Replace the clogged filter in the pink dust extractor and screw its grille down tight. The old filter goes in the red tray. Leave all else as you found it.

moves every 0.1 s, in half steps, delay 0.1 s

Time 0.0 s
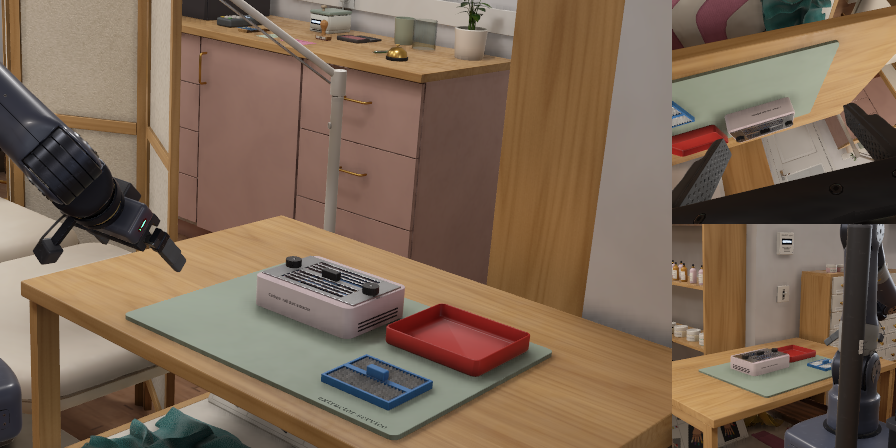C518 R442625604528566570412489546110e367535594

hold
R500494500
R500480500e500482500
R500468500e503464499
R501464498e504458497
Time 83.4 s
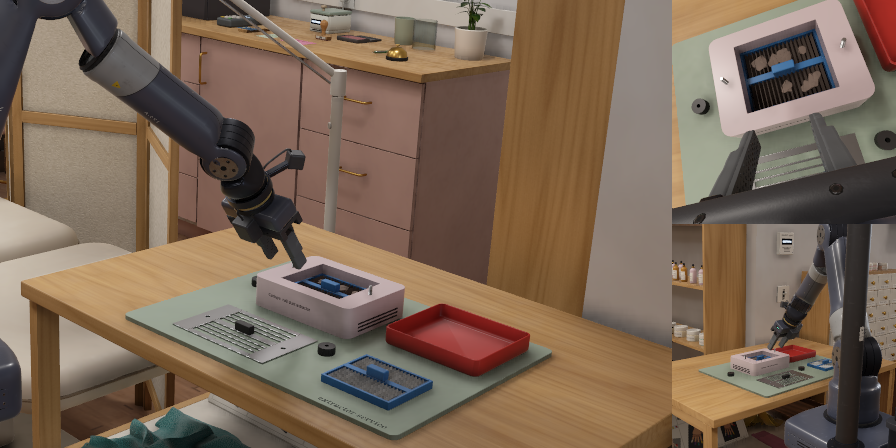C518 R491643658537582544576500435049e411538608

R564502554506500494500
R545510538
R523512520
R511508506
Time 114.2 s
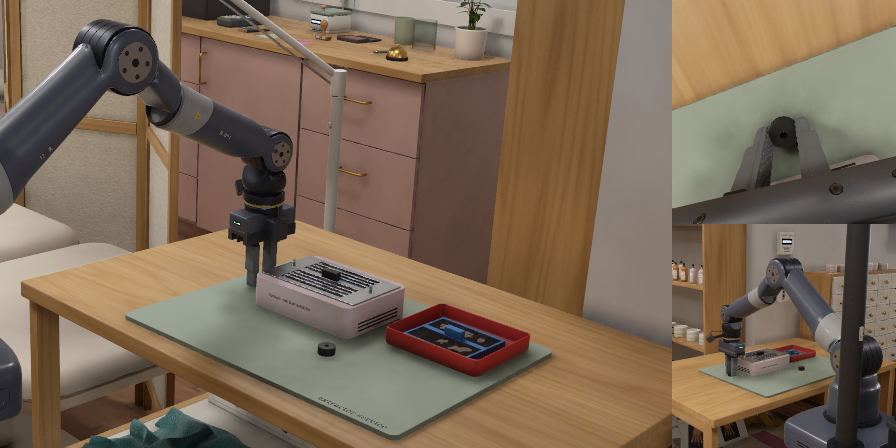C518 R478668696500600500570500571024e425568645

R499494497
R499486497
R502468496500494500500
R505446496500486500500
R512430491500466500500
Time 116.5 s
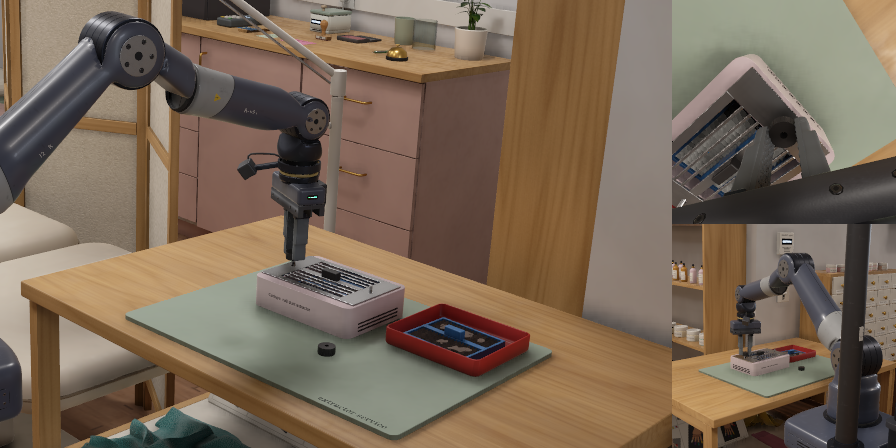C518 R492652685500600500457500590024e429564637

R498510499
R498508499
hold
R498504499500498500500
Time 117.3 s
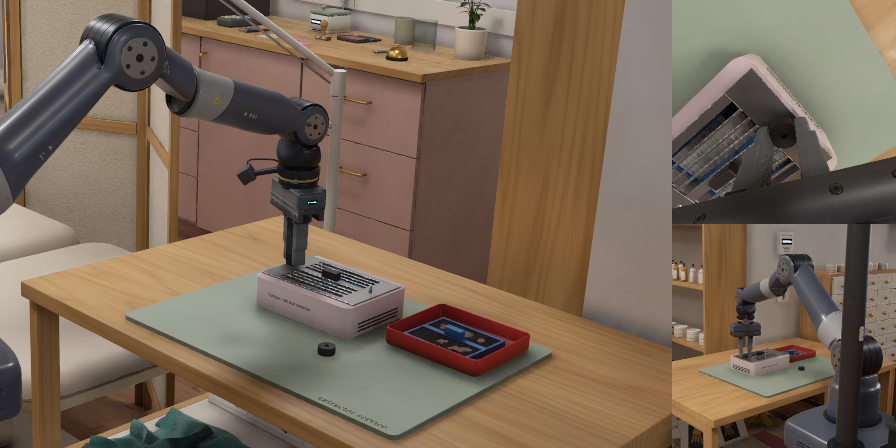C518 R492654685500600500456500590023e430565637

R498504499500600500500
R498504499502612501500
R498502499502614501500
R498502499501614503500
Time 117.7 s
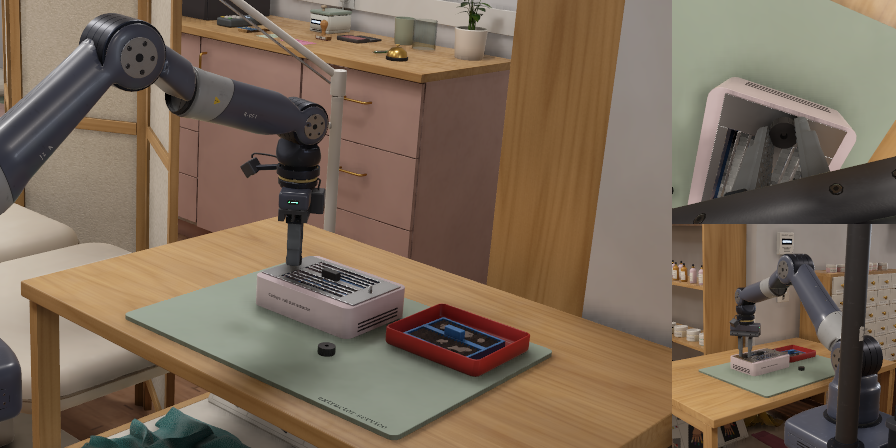C518 R492654685500600500519500598023e429565637

R498502499501614503500
R498502499502614501500
R498502499502614501500
R498502499502614501500
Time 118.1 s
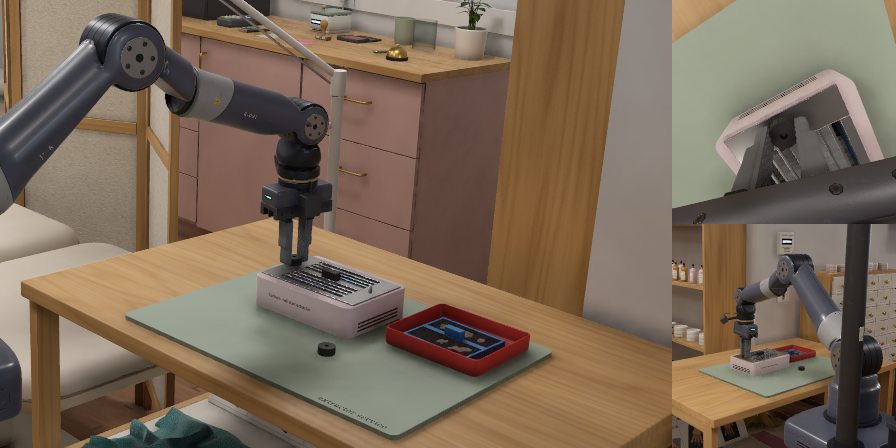C518 R492654685500600500585500552023e429565637

R498502499502614501500
R498502499502616501500
R498502499502614501500
R498502499502614501500
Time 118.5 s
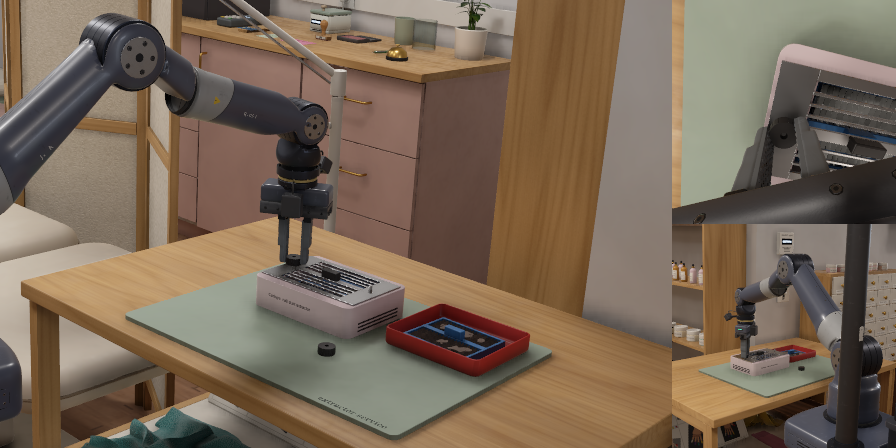C518 R492654685500600499596500471023e429565637

R500502500502614501500
R500502500502616501500
R500500500502614501500
R500500500502614501500
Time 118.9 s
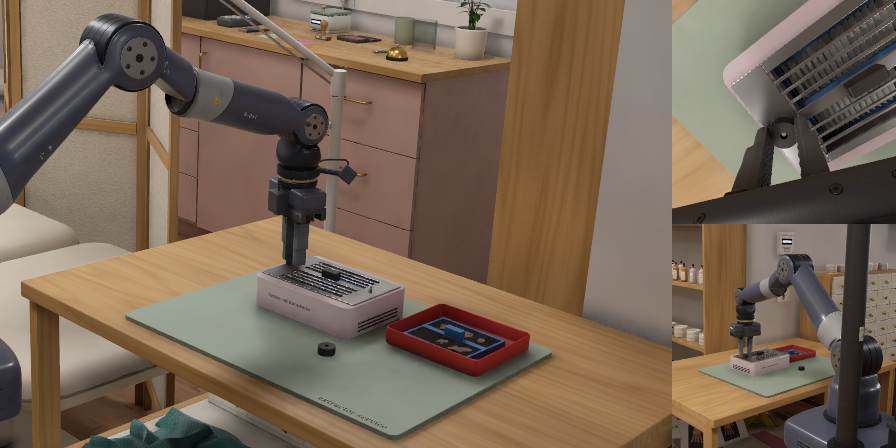C518 R492654685500600499542499409023e429565637

R500500500502614501500
R500500500502614501500
R500500500502612501500
R498500499502614501500
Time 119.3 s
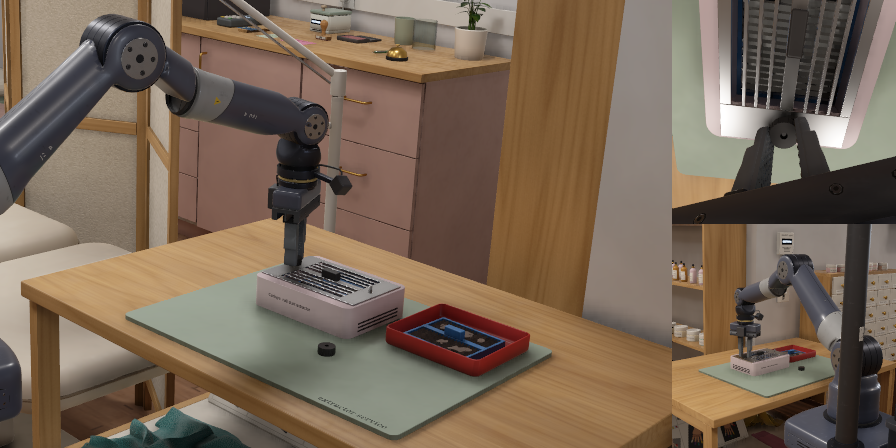C518 R492654685500600499461499408023e430565637

R498500499503614499500
R498500499503612499500
R498500499502614501500
R498500499502614501500
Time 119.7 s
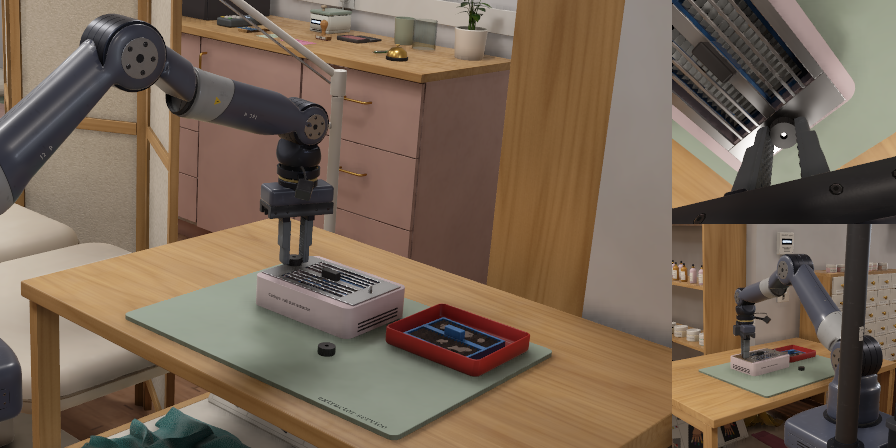C518 R492654685500600499405500468023e429565637

R498500499503612499500
R498500499502612501500
R498498499502588501500
R498498499500544500500
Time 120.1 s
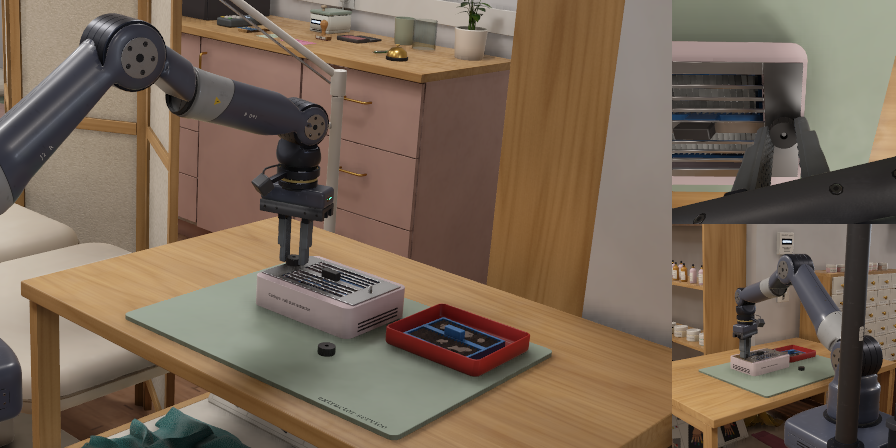C518 R492654685500600500413500549023e430565637

hold
hold
hold
R498498499500452500511
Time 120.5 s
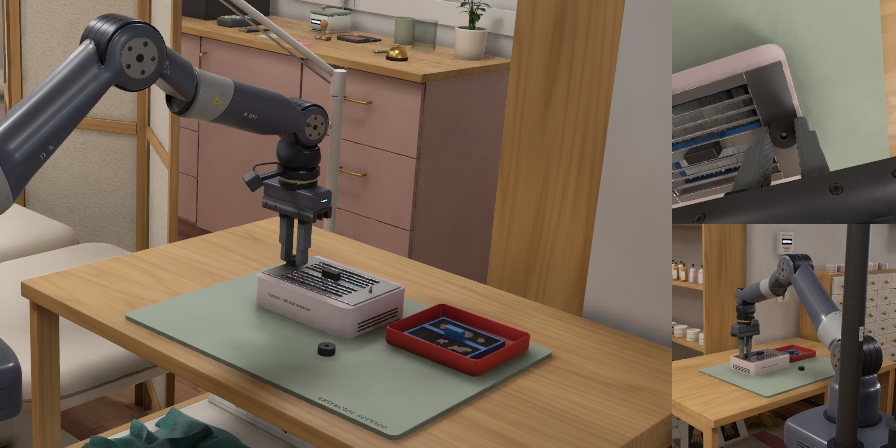C518 R492654685500600500424500565023e429565637

R498498499500406500500
R498498499501390498500
R499498497501388498500
R499498497500388500500
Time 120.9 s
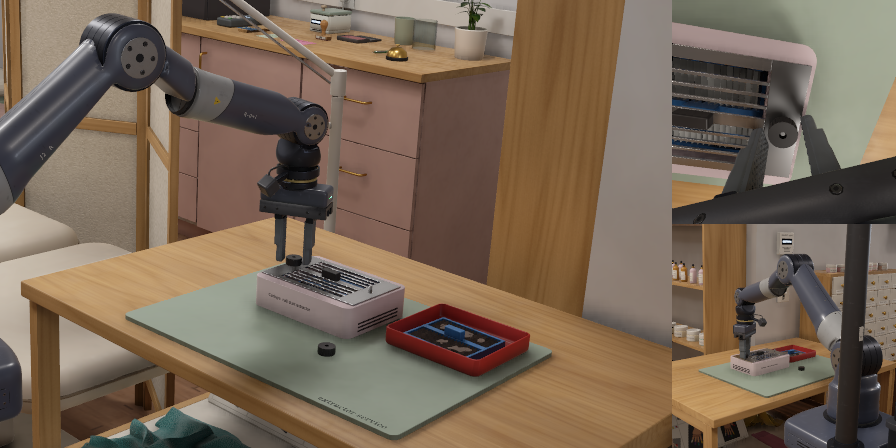C518 R492654685500600500401500516034e429565637

R501500498500388500500
R501500498500386500500
R499498497500386500500
R498498499501388498500
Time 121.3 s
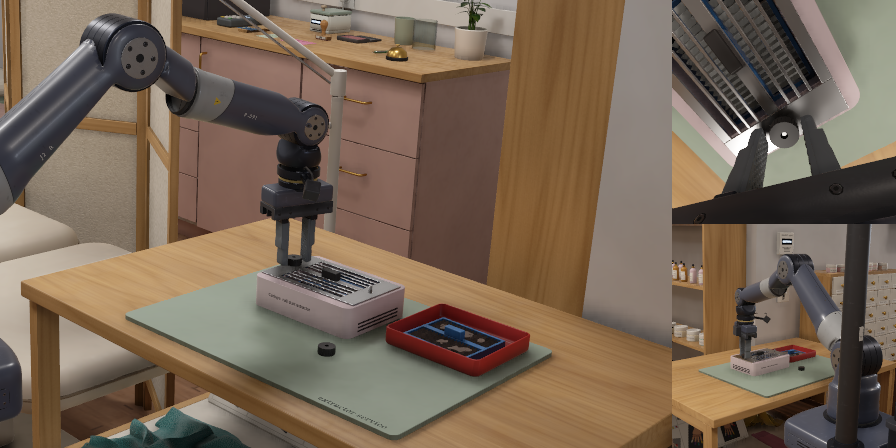C518 R492654685500600500422500437034e430565637

R498498499501388498500
R498498499500388500500
R499498497500388500500
R499498497501388498500
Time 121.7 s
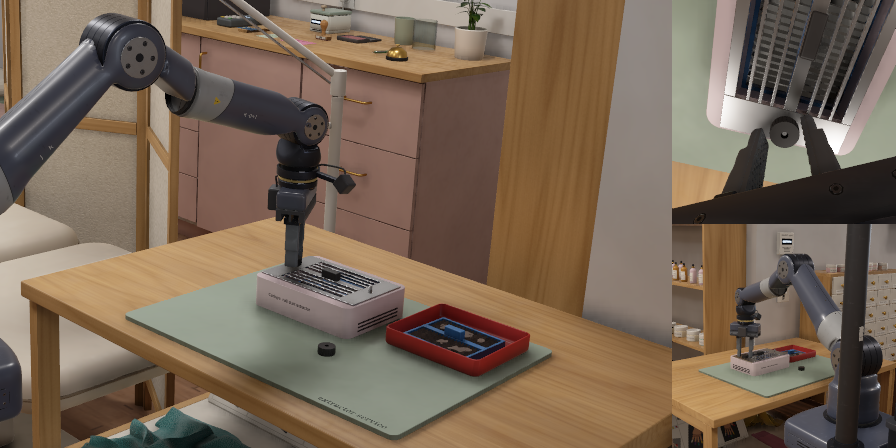C518 R492654685500600500495500400034e430565637

R499498497499388497500
R499498497498388499500
R498498499500388500500
R500498500500386500500
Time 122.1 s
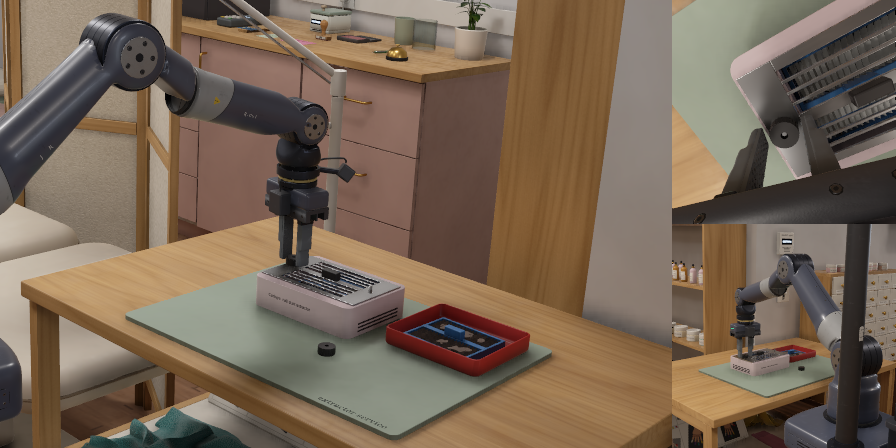C518 R492654685500600500570500429034e429565637

R499498497501388498500
R499500497501388498500
R499498497501388498500
R500498500498386499500
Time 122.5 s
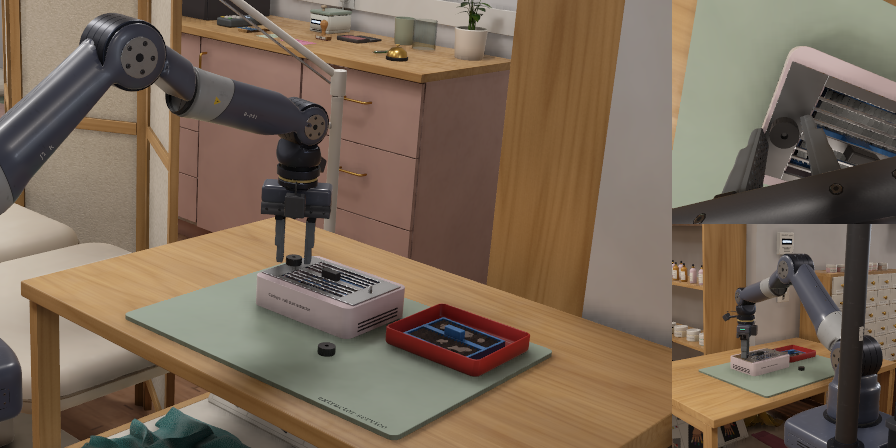C518 R492654685500600500600500505034e429565637

R498498499498388499500
R498498499500388500500
R499498497501386498500
R499498497501388498500
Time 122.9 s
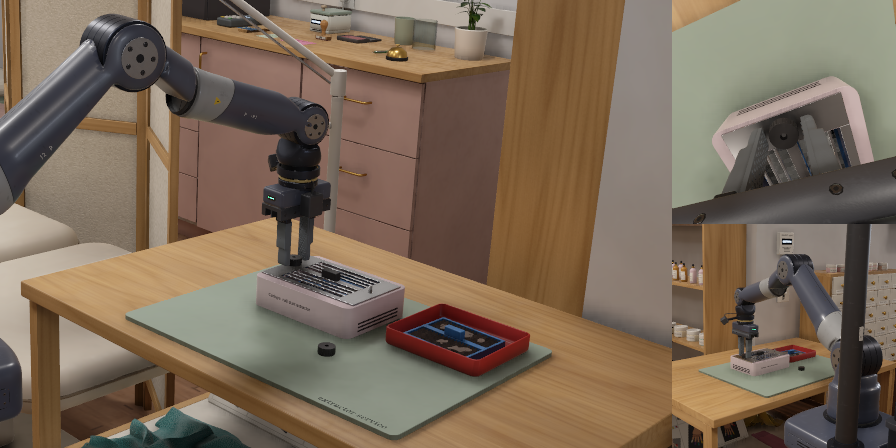C518 R492654685500600499563501578034e430565637

R498498499500394500500
R498498499500434500500
hold
hold
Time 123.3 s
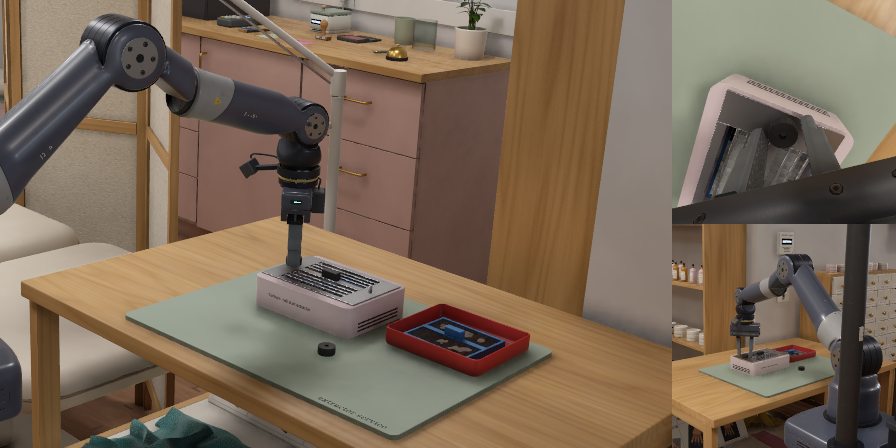C518 R492654685500600500498500600034e429565637

R501498498500500500500
hold
hold
R498498499500500500466
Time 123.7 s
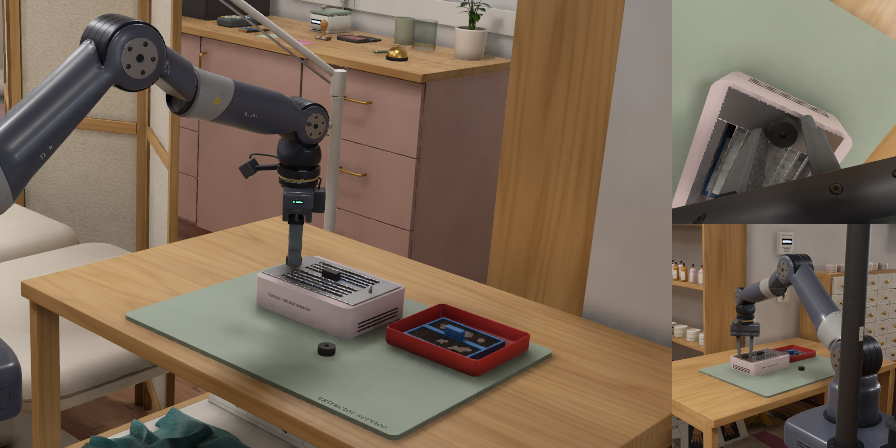C518 R492654685500600500497500600034e430565637

hold
hold
R498500499
R498500499501508498500
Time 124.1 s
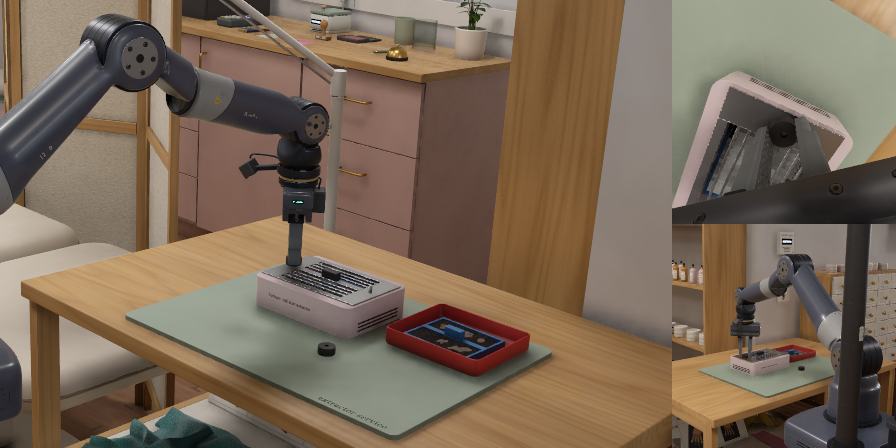C518 R492654685500600499497501600024e430565637

R498500499500546500500
R498500499502588501500
R498500499502608501500
R498500499500614500500
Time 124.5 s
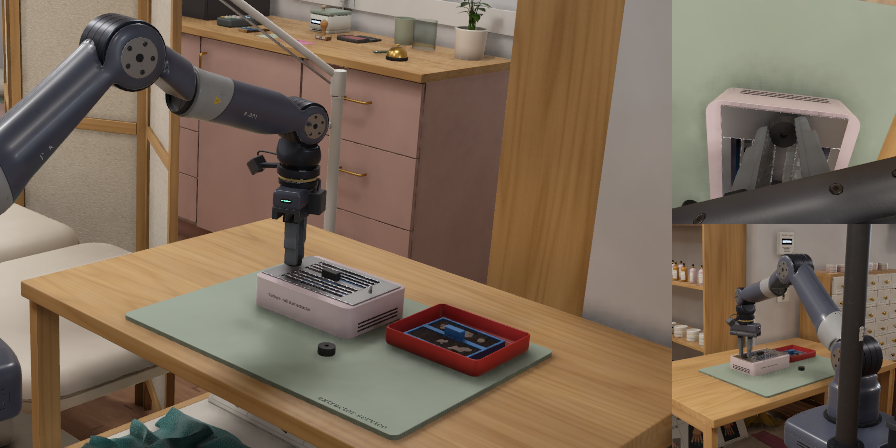C518 R492654685500600500539500592023e429565637

R498500499500614500500
R498500499502612501500
R498500499502612501500
R498500499500612500500
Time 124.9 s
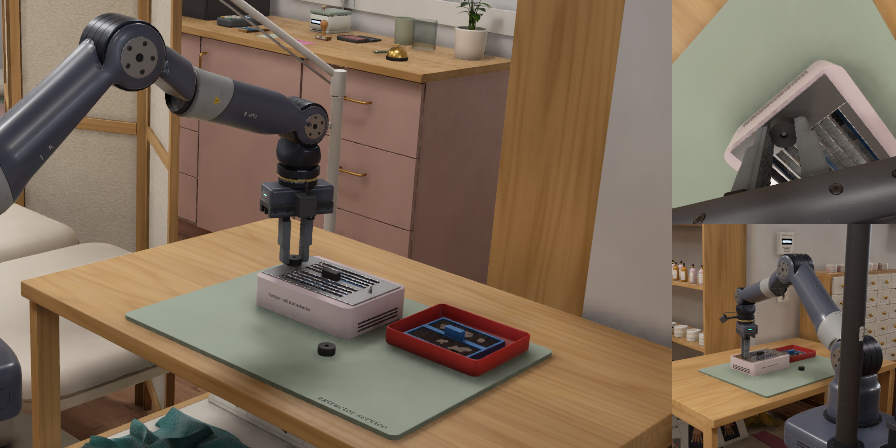C518 R492654685500600500595500532023e429565637

R498500499500612500500
R498498499502612501500
R498498499502612501500
R498498499502614501500
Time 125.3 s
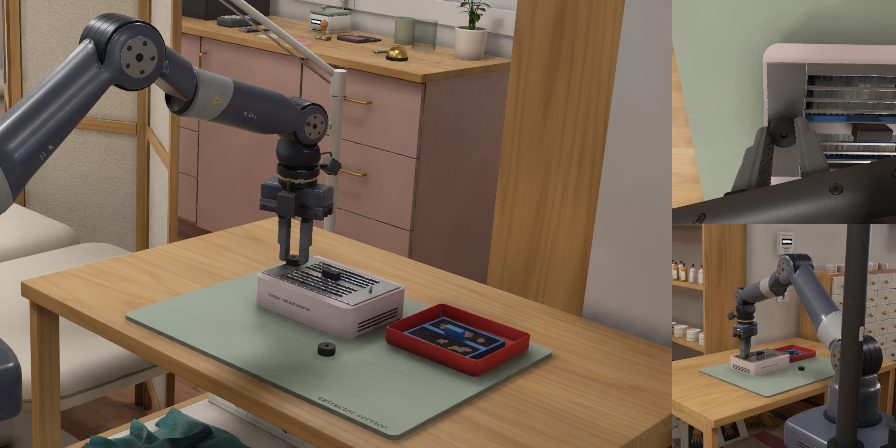C518 R492654685500600499587499451023e429565637

R498498499502614501500
R498498499502612501500
R498498499502612501500
R498498499502612501500
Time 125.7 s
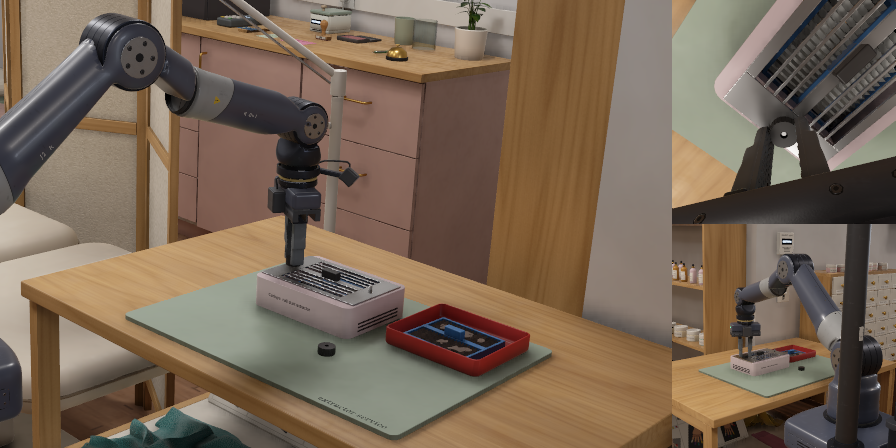C518 R492654685500600499522499403023e429565637

R498498499502614501500
R498498499502612501500
R496498498502612501500
R496498498502614501500
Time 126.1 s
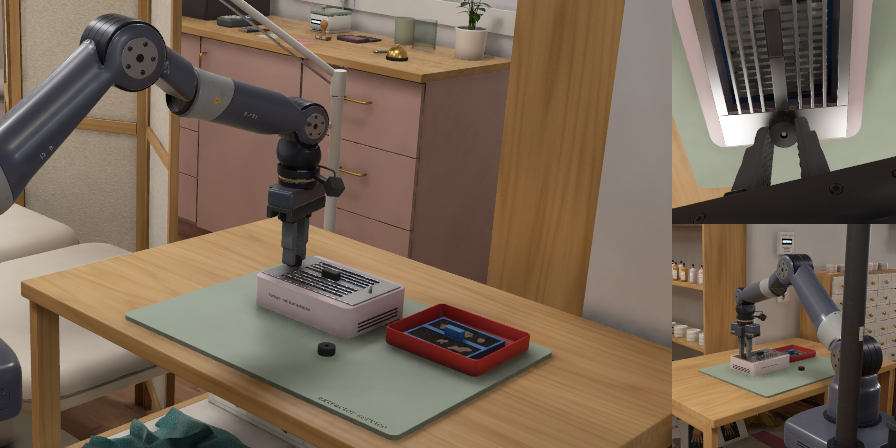C518 R492654685500600499443499418023e429565637

R496498498502614501500
R496498498502612501500
R496498498500612500500
R496498498500612500500
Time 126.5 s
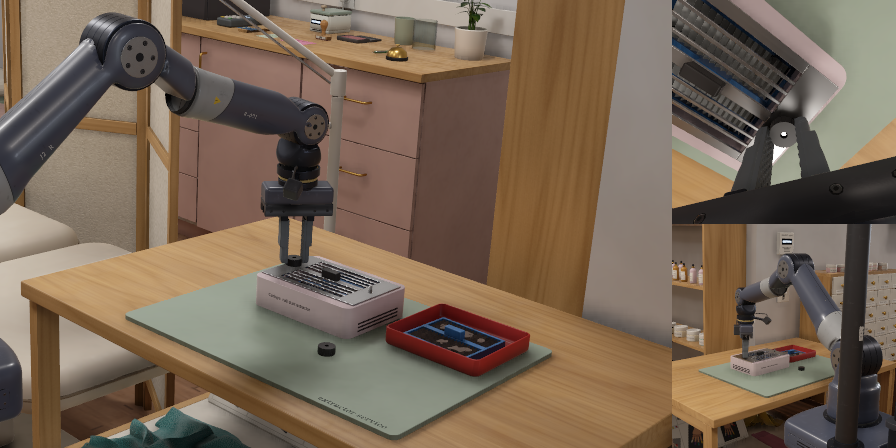C518 R492654685500600500401500488023e429564637

R496498498501614503500
R496498498501606503500
R496498498500564500500
R496498498500524500500
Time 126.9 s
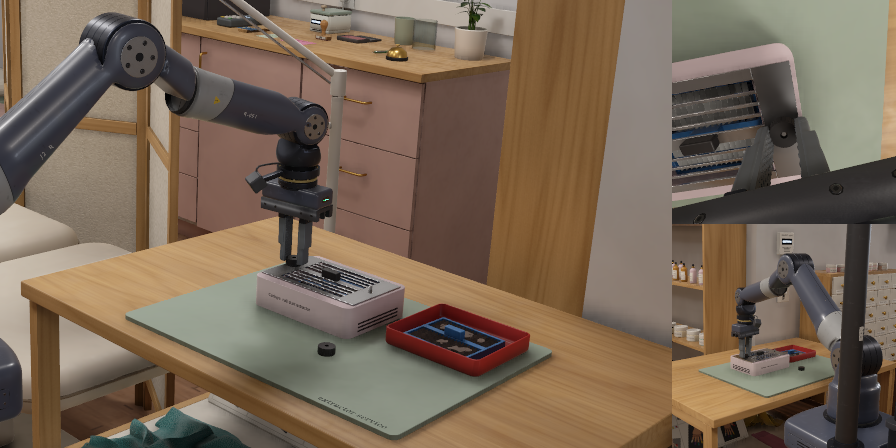C518 R492654685500600500421500561023e429564637

hold
hold
R496498498500452500511
R496498498500406500500
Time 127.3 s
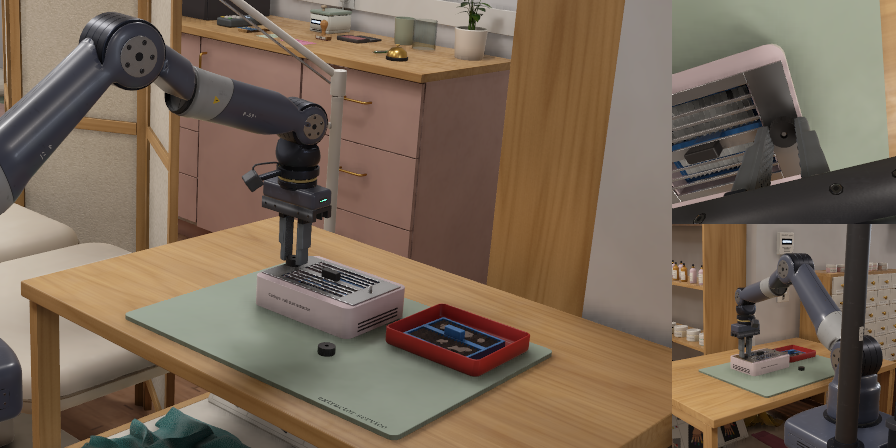C518 R492654685501600500422501562023e429564637

R496498498500388500500
R499498497500388500500
R501500498500386500500
R501500498500388500500
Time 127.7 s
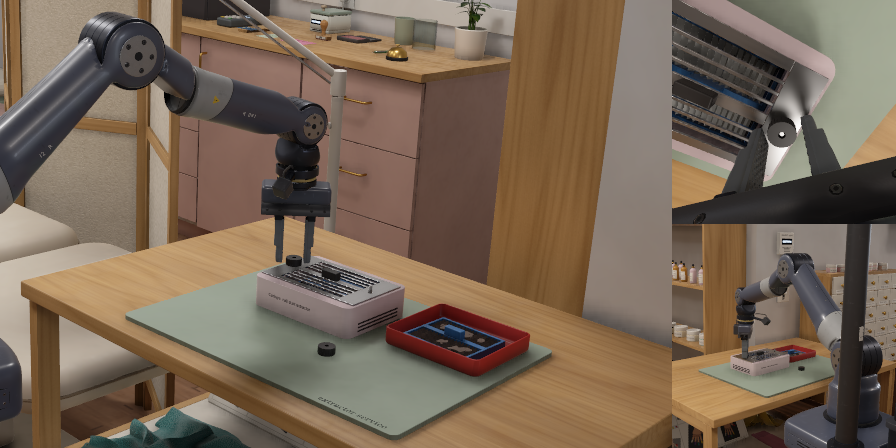C518 R491654685500600500401500485034e429564637

R499498497500386500500
R499498497501386498500
R499498497501388498500
R498498499500388500500
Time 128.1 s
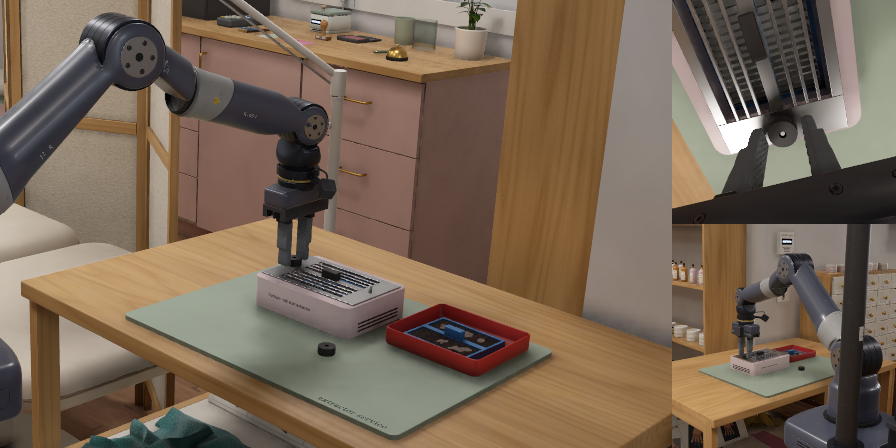C518 R491654685500600500446500416034e429564637

R498498499498388499500
R498500499501388498500
R499500497501386498500
R499498497500388500500
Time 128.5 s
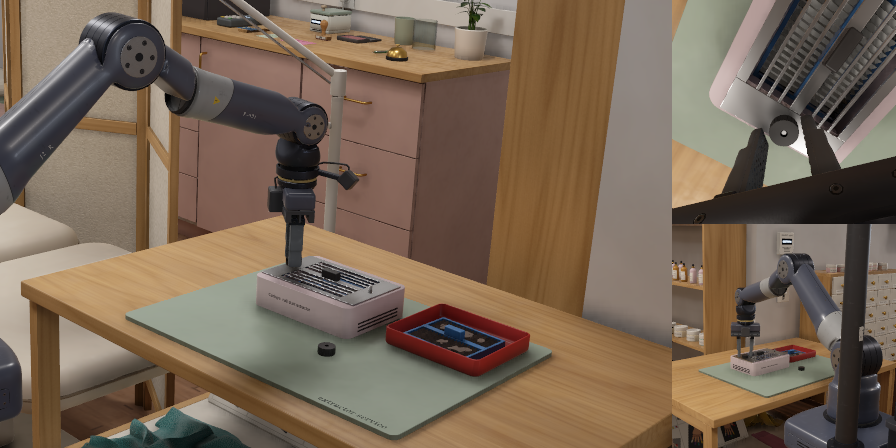C518 R491654685500600500526500403034e429564637

R499498497498388499500
R500500500500388500500
R498500499500386500500
R499498497501386498500
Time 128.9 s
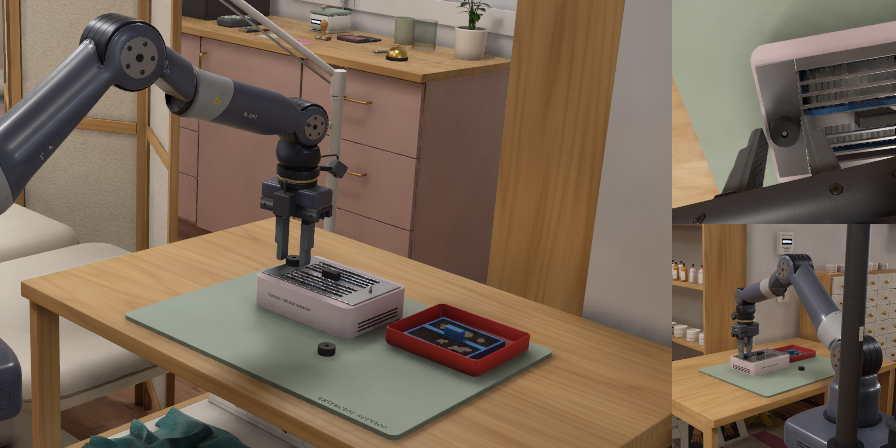C518 R491654685499600500589500454034e429565637

R499496497501388498500
R499498497500388500500
R498500499500388500500
R498500499501388498500
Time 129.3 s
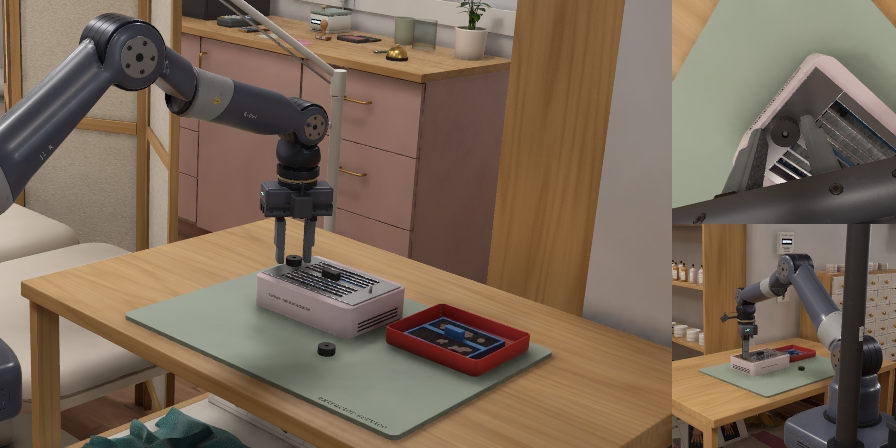C518 R491654684500600500593501536034e429565637

R498498499501388498500
R501498498499388497500
R501498498499386497500
R498500499500396500500
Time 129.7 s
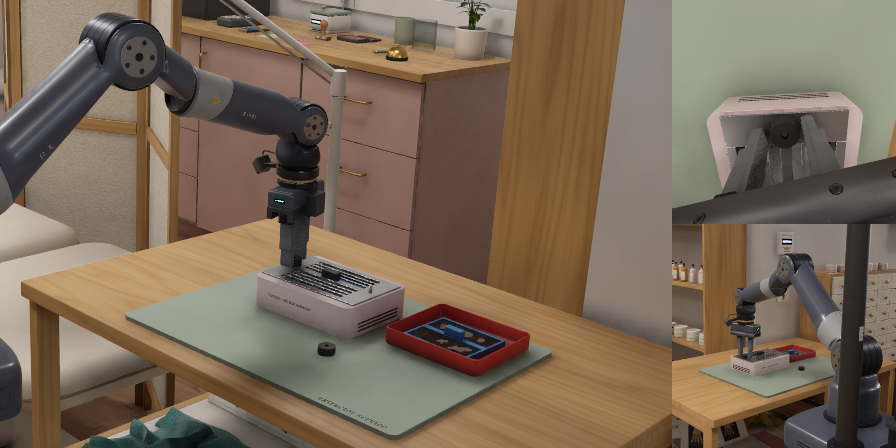C518 R492654685500600500536500593034e429564637

R498498499500434500500
R499498497500476500500
R499498497
hold
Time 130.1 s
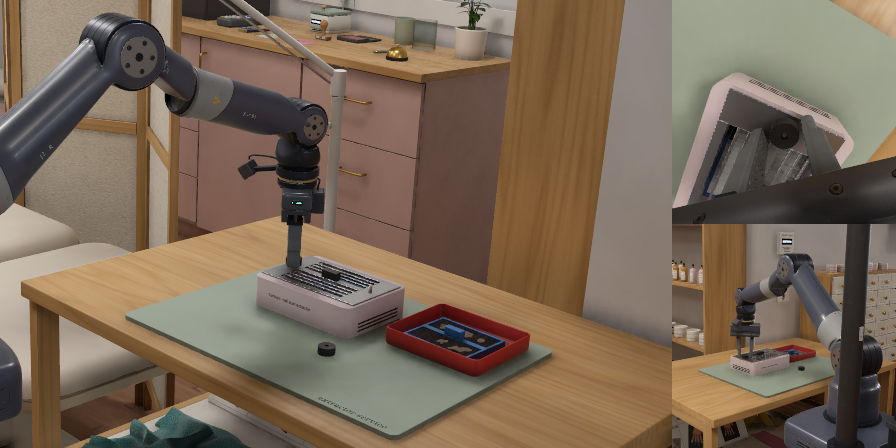C518 R491654685500600500497500600034e429564637

R498500499500500500466
hold
hold
hold
R499498497500508500500
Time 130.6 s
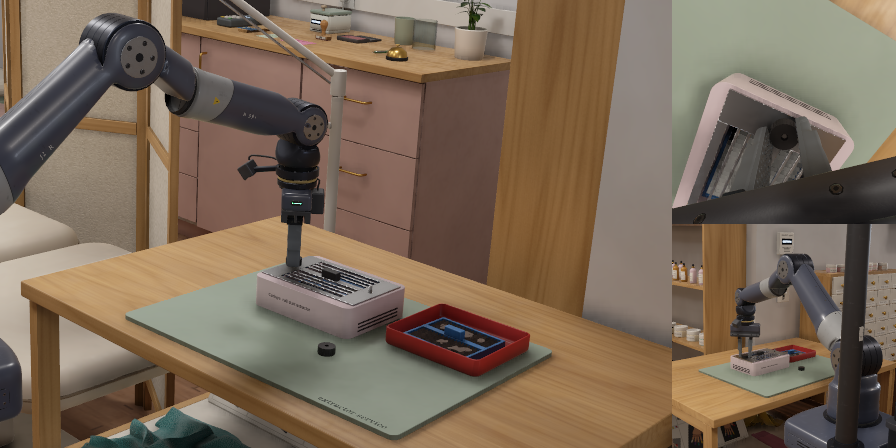C518 R491654685500600500497500600025e429565637

R499498497500546500500
R499498497500588500500
R499498497500608500500
R499498497502614501500
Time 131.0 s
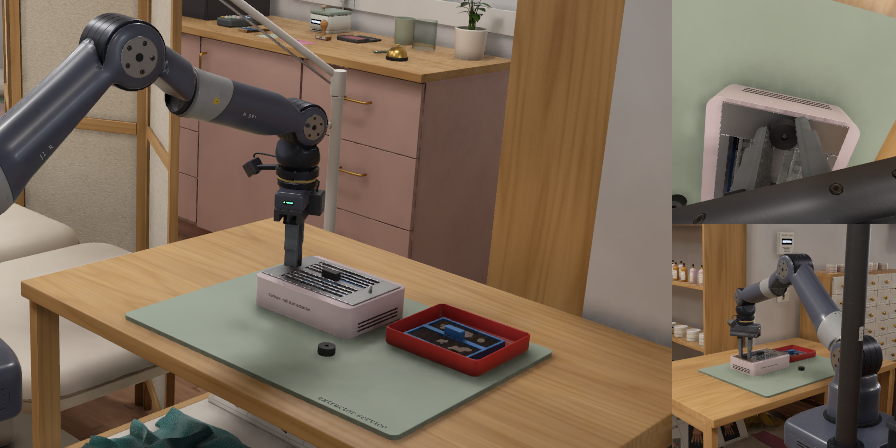C518 R491654685500600500529500596024e429565637

R499498497502612501500
R499498497500612500500
R499498497500614500500
R497498496500612500500
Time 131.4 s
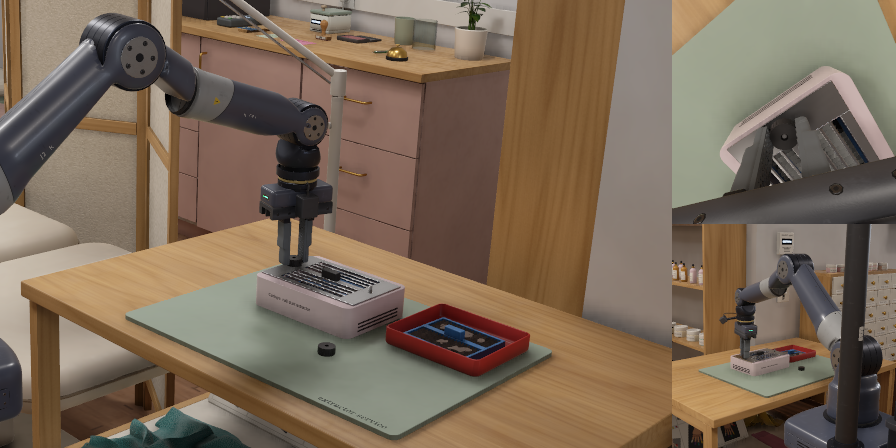C518 R492654685500600500591500542024e429565637

R497498496499614502500
R497498496499612502500
R497498496501612503500
R497498496501612503500
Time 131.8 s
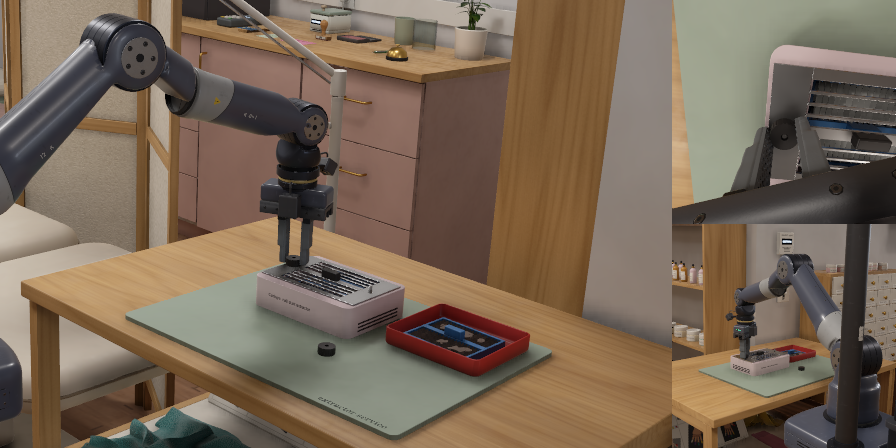C518 R492654685501600499592499460024e429565637

R497498496501614503500
R497498496501614503500
R496498498502612501500
R496498498502614501500
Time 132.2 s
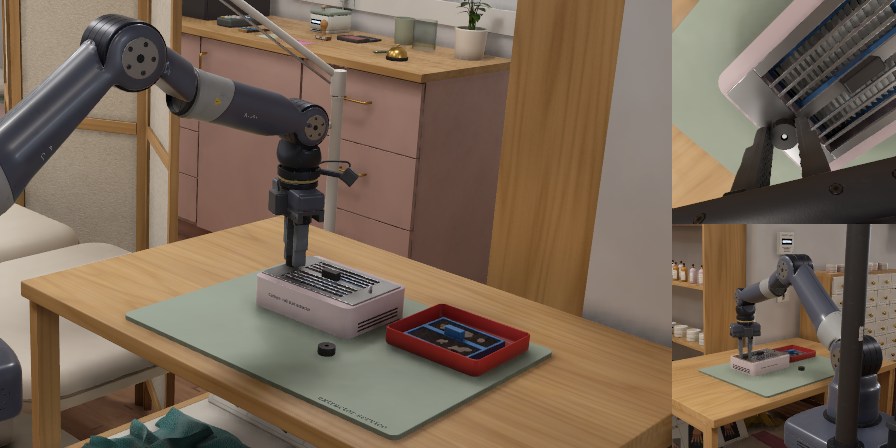C518 R492654685500600499532499405024e430565637

R496498498502612501500
R496498500502612501500
R496498500502612501500
R496498500502614501500
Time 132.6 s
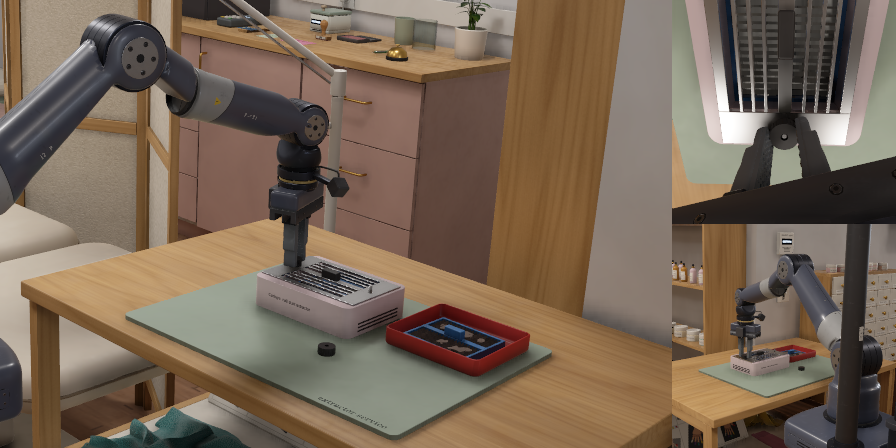C518 R492654684500600499452500413024e429565637

R497498501502612501500
R497498501502612501500
R497498501502612501500
R499498502502614501500
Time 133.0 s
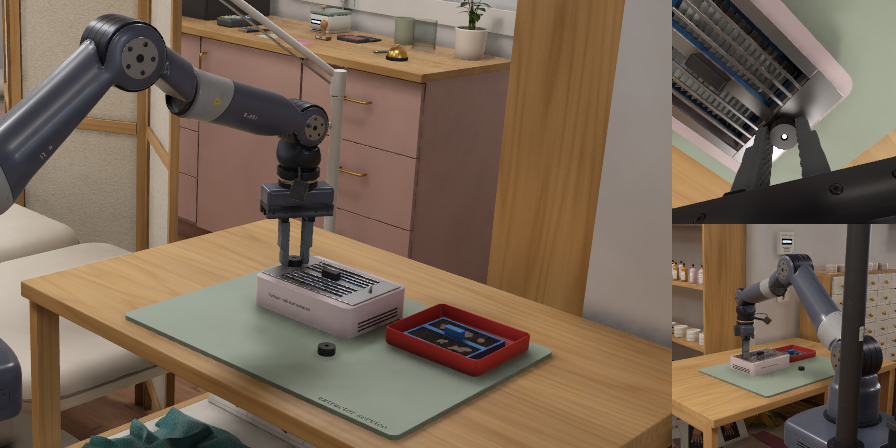C518 R492654684500600499403500477024e430565637

R499498502502612501500
R499498502502606501500
R499498502502568501500
hold
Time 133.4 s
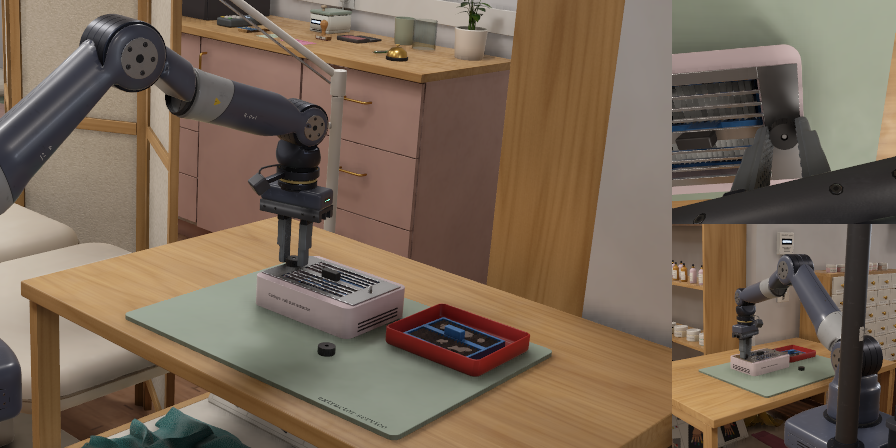C518 R492654684500600499417501556024e430565637

R499498502503504499500
hold
hold
R501498503502452501510
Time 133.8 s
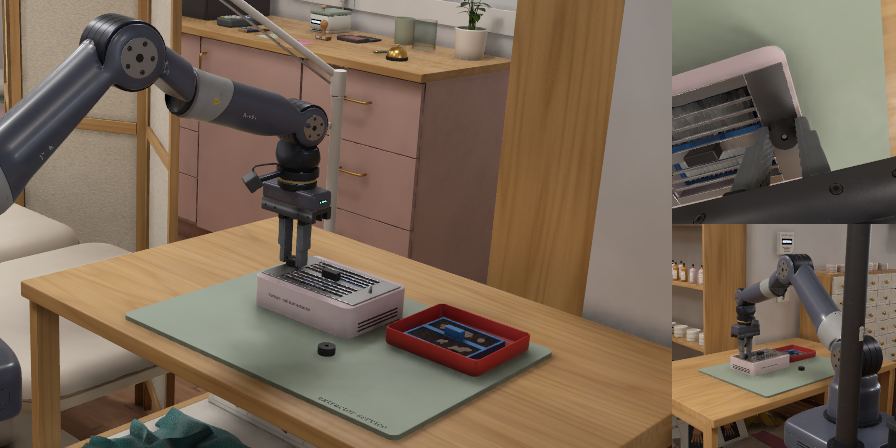C518 R492654684500600499424501565024e429565637

R501498503502406501500
R500498500501386498500
R497498496501386498500
R498498499500388500500
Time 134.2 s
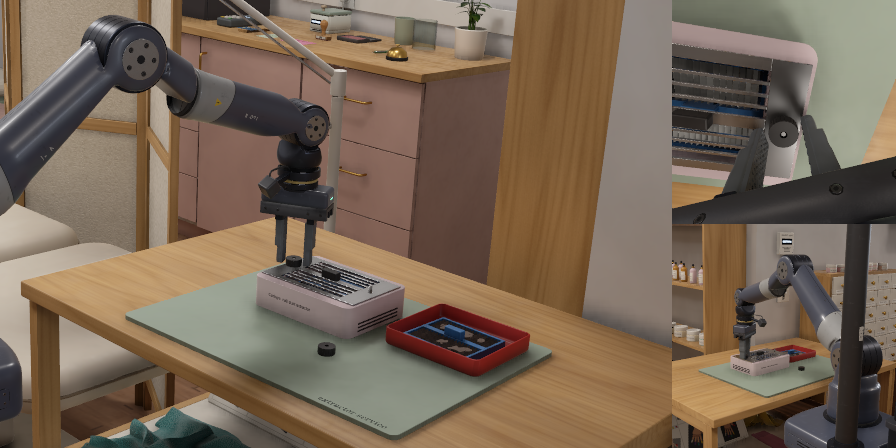C518 R492654685500600499401500516034e430565637

R500500500500386500500
R498500499500386500500
R497498496500386500500
R499498497500388500500
